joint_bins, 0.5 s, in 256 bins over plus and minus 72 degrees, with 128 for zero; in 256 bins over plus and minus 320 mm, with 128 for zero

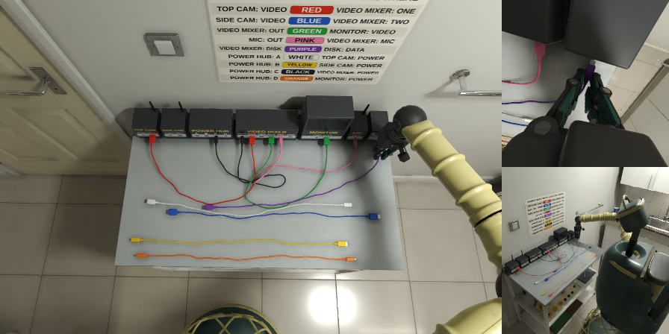R joints 111 61 52 83 -77 -72 19, 787 -576 45, 0 0 -100, -6 -100 0, 13. Torso joints 611. Base. Camera 371 -115 1119, 33 -1 -94, -4 -100 0

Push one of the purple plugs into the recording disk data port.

127 124 128 124 130 129 126 0 128 128 128 128
